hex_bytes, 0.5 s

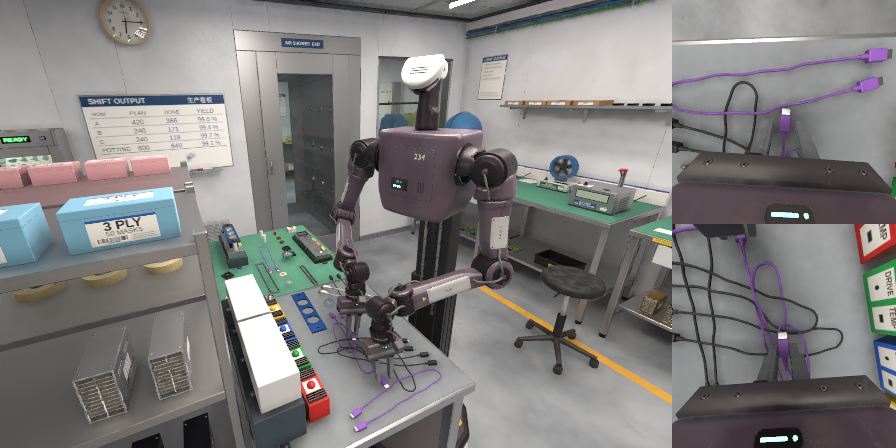R 41 736 878, -8 97 -23, -96 -14 -23, 16. L 127 765 721, 6 98 -17, -95 0 -32, 30. Base. Camera 790, -1 36 93, 100 2 0

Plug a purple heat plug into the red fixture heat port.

800800800800800800EBF7FA8028368037CB81DBB3800800800
